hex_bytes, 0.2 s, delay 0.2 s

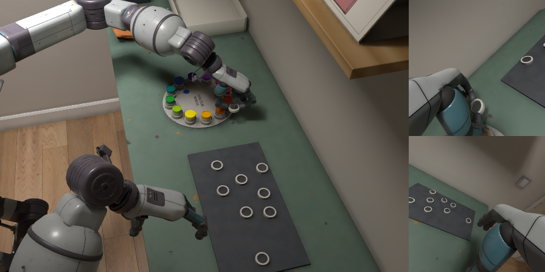R -80 861 495, 0 100 0, 100 0 6, 119, tips 21 -14 152, 30 130 154, 6 130 155. L 104 1023 1047, 3 100 0, -100 3 5, 17, tips 24 -32 133, 26 -84 135, 9 -56 78. Base. Camera 1088, 0 74 67, 100 0 0

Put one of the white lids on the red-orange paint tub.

8008008008008008000008008008008008008008008008006F18558517EC8007F4FBD800800800800800800800800800800800800
